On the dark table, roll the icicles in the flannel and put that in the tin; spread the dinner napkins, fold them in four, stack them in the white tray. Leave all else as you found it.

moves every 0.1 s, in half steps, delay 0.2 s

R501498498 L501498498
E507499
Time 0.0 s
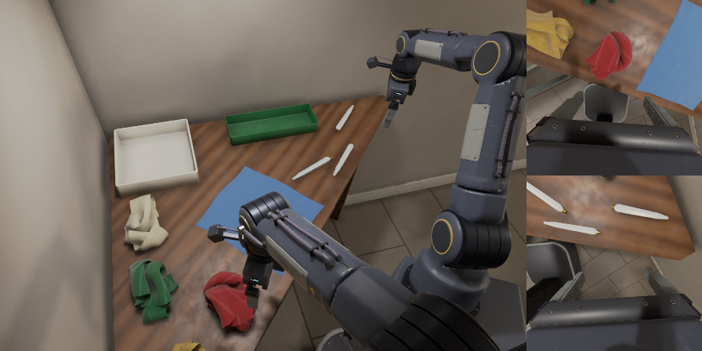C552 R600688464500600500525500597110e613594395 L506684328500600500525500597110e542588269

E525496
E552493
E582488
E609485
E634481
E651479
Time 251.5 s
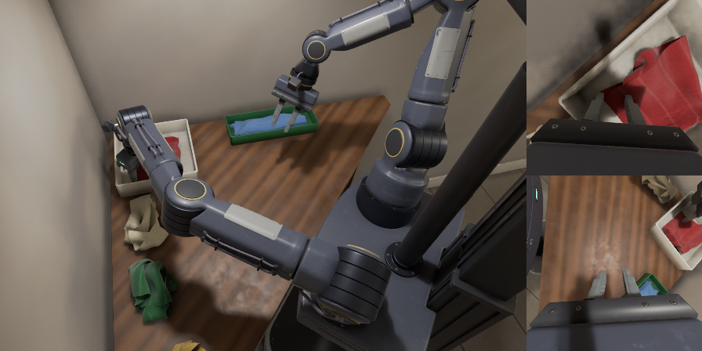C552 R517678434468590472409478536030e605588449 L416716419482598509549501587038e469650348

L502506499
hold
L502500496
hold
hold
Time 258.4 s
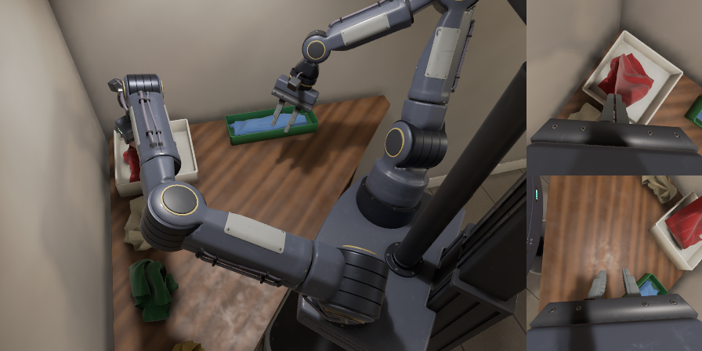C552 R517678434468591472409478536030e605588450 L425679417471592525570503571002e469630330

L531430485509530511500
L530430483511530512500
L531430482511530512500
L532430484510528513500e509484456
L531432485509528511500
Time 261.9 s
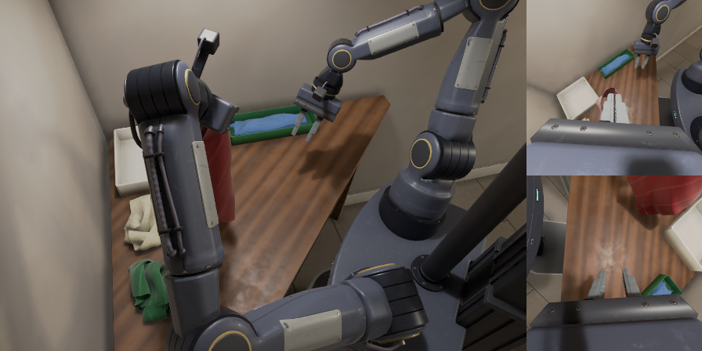C552 R534678424468591473409478536030e619588441 L486613376517571569589519458002e490622279

B477500500
hold
hold
hold
hold
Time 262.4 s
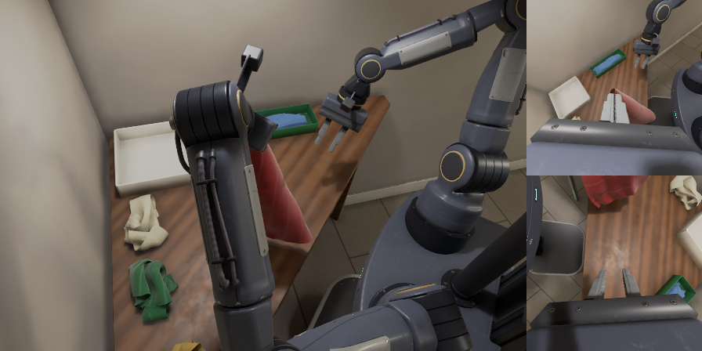C552 R545678417468591472409478536030e633588434 L497613369517571569589518459002e504622272

hold
hold
hold
hold
hold
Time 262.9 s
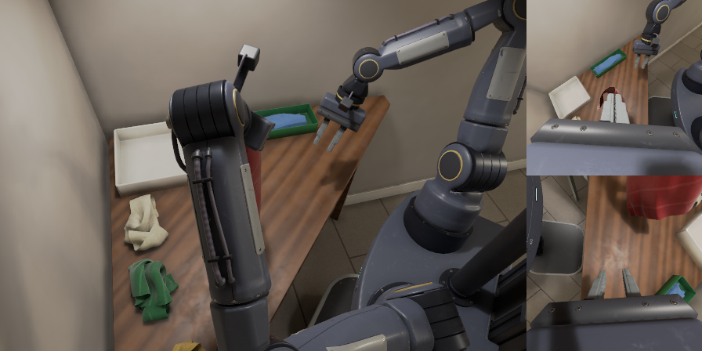C552 R545678417468591472409478535030e633588434 L497613369517571569589518459002e504622272

hold
hold
hold
hold
hold
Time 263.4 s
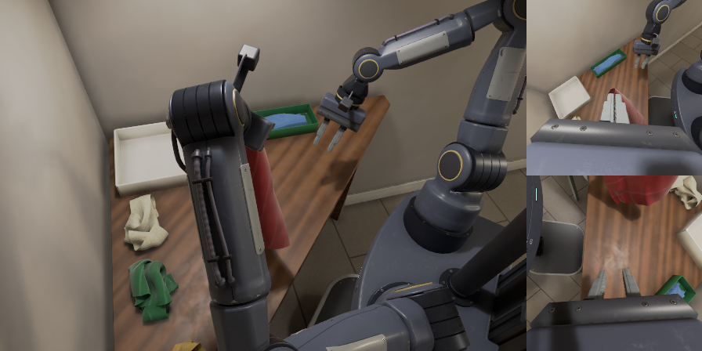C552 R545678417468591472409478535030e633588434 L497613369517571569589518459002e504622272

hold
hold
hold
hold
hold
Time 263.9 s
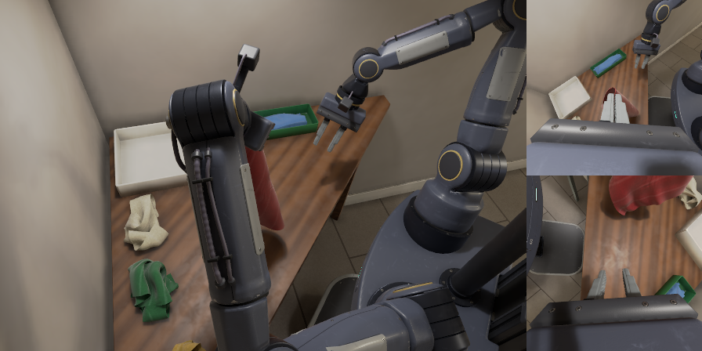C552 R545678417468591472409478535030e633588434 L497613369517571569589518459002e504622272

hold
hold
hold
hold
hold
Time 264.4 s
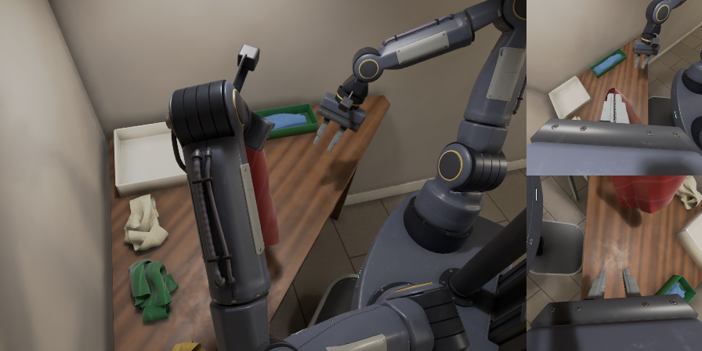C552 R545678417468591472409478535030e633588434 L497613369517571569589518459002e504622272

hold
hold
hold
hold
hold
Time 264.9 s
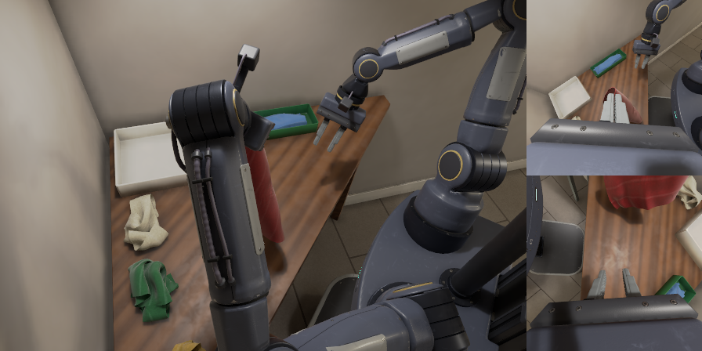C552 R545678417468591472409478535030e633588434 L497613369517571569589518459002e504622272

hold
hold
hold
hold
hold
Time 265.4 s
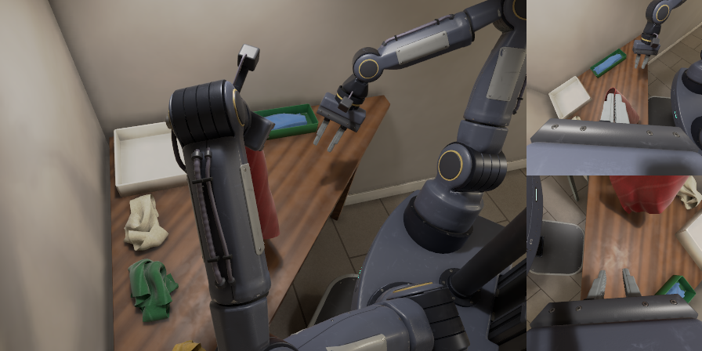C552 R545678417468591472409478535030e633588434 L497613369517571569589518459002e504622272

hold
hold
hold
hold
hold
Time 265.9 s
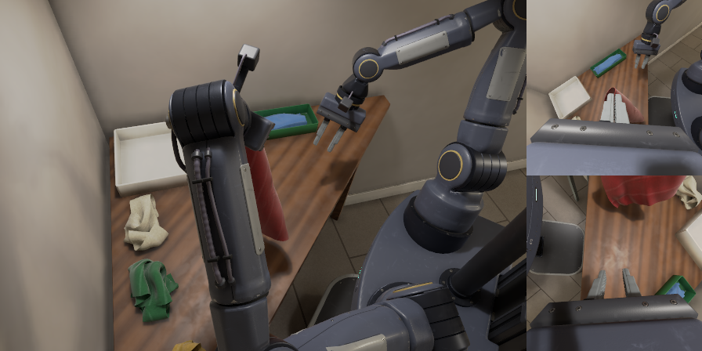C552 R545678417468591472409478535030e633588434 L497613369517571569589518459002e504622272

hold
hold
hold
hold
hold
